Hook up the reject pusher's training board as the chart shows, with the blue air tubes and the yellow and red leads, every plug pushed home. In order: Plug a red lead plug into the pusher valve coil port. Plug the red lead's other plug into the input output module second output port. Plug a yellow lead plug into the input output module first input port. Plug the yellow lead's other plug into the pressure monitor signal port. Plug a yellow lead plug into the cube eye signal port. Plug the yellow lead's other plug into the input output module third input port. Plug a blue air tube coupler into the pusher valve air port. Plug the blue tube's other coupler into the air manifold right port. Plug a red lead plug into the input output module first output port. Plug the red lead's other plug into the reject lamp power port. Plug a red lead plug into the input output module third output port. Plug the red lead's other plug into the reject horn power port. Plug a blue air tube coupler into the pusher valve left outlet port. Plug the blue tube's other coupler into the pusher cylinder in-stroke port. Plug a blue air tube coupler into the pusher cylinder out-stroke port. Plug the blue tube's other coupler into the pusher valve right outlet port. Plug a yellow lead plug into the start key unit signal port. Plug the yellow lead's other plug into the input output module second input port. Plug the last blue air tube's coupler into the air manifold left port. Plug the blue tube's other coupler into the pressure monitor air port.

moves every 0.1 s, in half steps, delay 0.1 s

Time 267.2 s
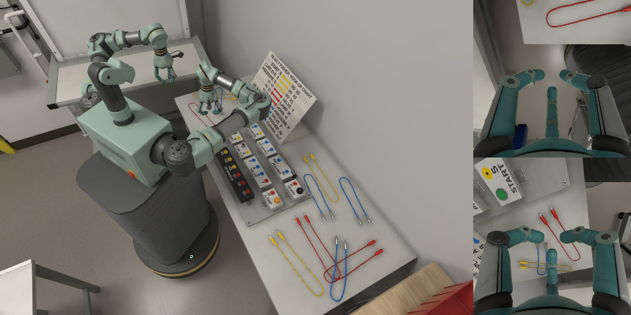C555 R469728478500600500409500542028t500478633i519511632m481511632e522675431 L416710519500600500582500442029t500523647i519489647m481489647e347667522

hold
hold
hold
hold
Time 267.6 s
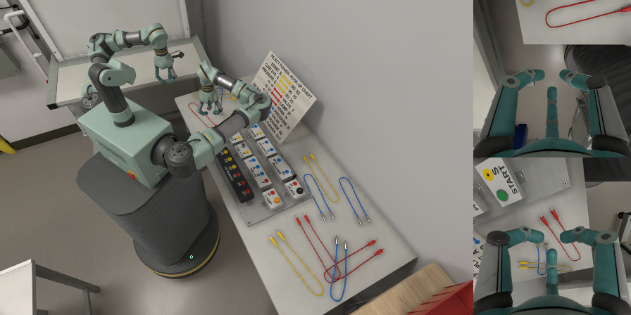C555 R469728478500600500409500542028t500478633i519511632m481511632e522675431 L416710519500600500582500442029t500523647i519489647m481489647e347667522

hold
hold
hold
hold
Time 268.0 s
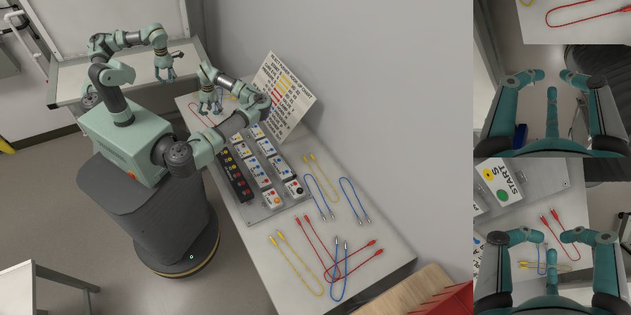C555 R469728478500600500409500542028t500478633i519511632m481511632e522675431 L416710519500600500582500442029t500523647i519489647m481489647e347667522

hold
R500510498
R502528498
R502558498500498500500
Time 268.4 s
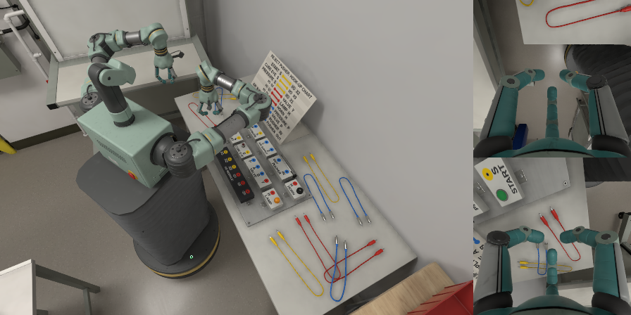C555 R469729478500600500409500542028t500478633i519511632m481511632e522675431 L416710519500600500582500442029t500523647i519489647m481489647e347667522

R502584498
R500606498
R500616498500498500500
R500612498
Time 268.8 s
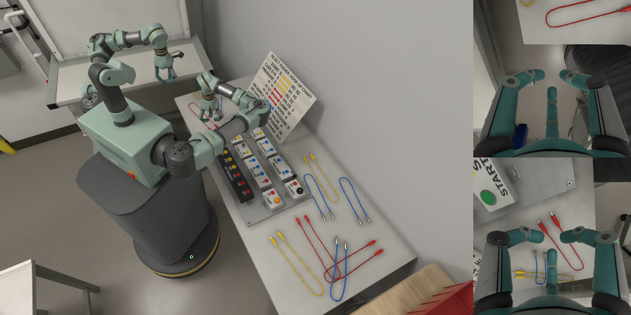C555 R469743478500600500409500541028t500478633i519511632m481511632e522683431 L416710519500600500582500442029t500523647i519489647m481489647e347667522

R500602498
R500584498
R500568498
R500548498
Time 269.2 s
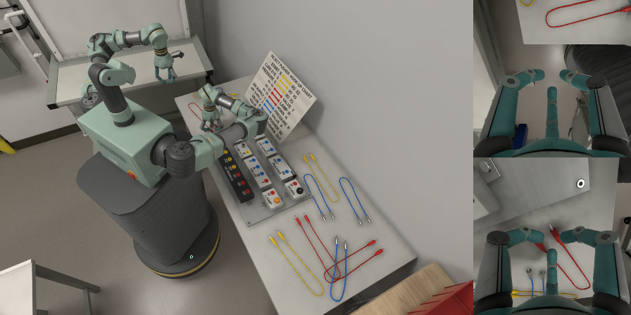C555 R469760478500600500409500541028t500478633i519511632m481511632e521695430 L416710519500600500582500442029t500523647i519489647m481489647e347667522

R500532498
R501516496
hold
R501504496
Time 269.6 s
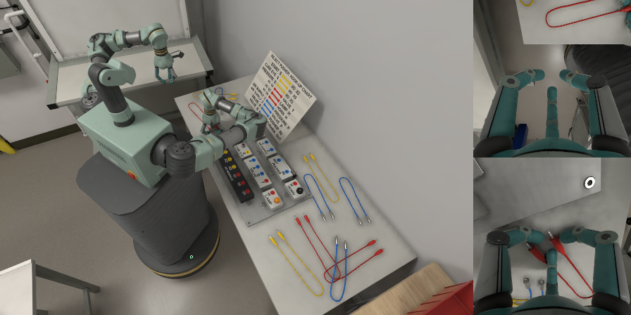C555 R469765478500600500409500541028t500478632i519511632m481511632e520700430 L416710519500600500582500442029t500523647i519489647m481489647e347667522

Rt500504500i497498500m503498500
Ri496498500m504498500
Rt500504501
Rt500503501i497498501m504498501
Rt500503501i497498501
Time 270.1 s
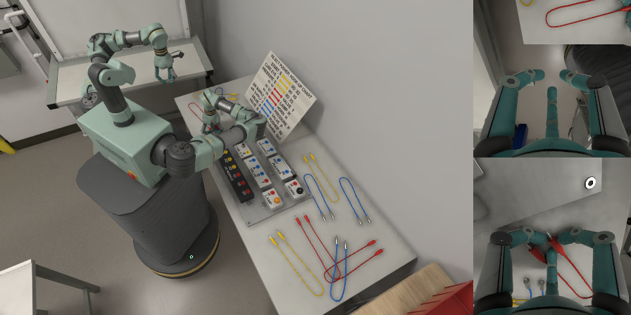C555 R469765478500600500409500541020t500482632i516509632m484509632e520700430 L416710519500600500582500442029t500523647i519489647m481489647e347667522

Rt500503501i496498501m504498501
Rt500503500i501501500m499501500
Rt500500499i498499499m502499499
R499504496t500503497i494497496m506497496
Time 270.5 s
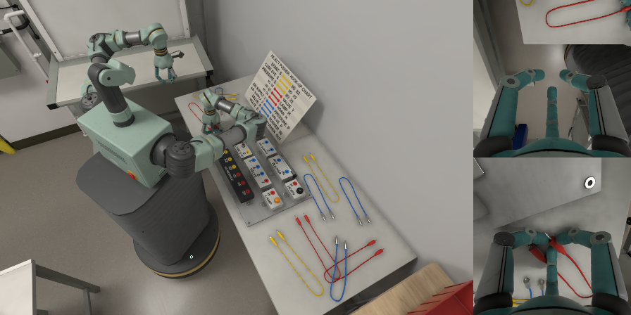C555 R469765478500600500409500541015t500485633i514508632m486508633e520700430 L416710519500600500582500442029t500523647i519489647m481489647e347667522

Rt500505497i490494494m510494494
Rt500506497i490494494
Rm507498496
hold
